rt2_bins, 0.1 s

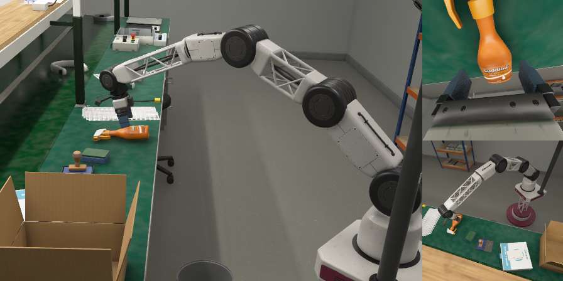R 1131 161 87, -19 -17 -97, 69 -72 -1, 94. Camera -471 1486 890, 60 -70 -39, -74 -67 6

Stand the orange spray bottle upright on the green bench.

0 128 127 127 128 128 128 0
